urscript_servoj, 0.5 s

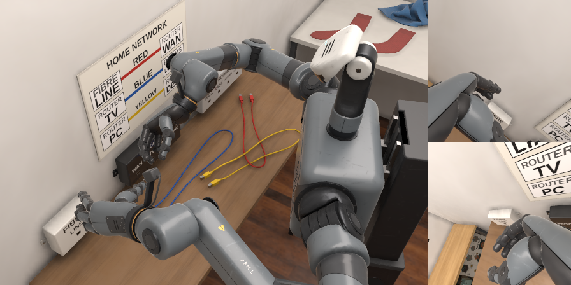R joints 57 58 -35 118 -99 59 -70, 467 59 290, -13 92 -37, 87 -8 -49, 25, tips 17 26 124, 25 67 124, 6 68 124, -13 40 67. L joints -44 91 66 136 98 -42 93, 493 246 366, 28 -82 -49, -91 -39 13, 96, tips 17 13 122, 29 -106 123, 6 -107 125, -18 -107 121. Torso joints 676. Base. Camera 188 758 1077, 14 -69 -71, -98 -19 0
servoj([0.9887, 1.0159, -0.6169, 2.0647, -1.7215, 1.0290, -1.2134]) # right
rq_move(189) # right
set_thumb([0.017, 0.026, 0.124]) # right
set_index([0.025, 0.067, 0.124]) # right
set_middle([0.006, 0.068, 0.124]) # right
set_ring([-0.013, 0.040, 0.067]) # right
servoj([-0.7648, 1.5928, 1.1508, 2.3788, 1.7099, -0.7316, 1.6211]) # left
rq_move(0) # left
set_thumb([0.017, 0.013, 0.122]) # left
set_index([0.029, -0.106, 0.123]) # left
set_middle([0.006, -0.107, 0.125]) # left
set_ring([-0.018, -0.107, 0.121]) # left
set_torso([0.676])
set_base([0.000, 0.000, 0.0000])

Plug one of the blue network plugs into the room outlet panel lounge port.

servoj([1.2438, 0.7604, -0.9118, 1.9702, -1.9123, 1.1773, -1.1550]) # right
rq_move(190) # right
set_thumb([0.017, 0.027, 0.123]) # right
set_index([0.025, 0.067, 0.125]) # right
servoj([-0.7631, 1.5929, 1.1527, 2.3774, 1.7139, -0.7333, 1.6197]) # left
set_torso([0.675])
set_base([0.000, 0.000, -0.0001])
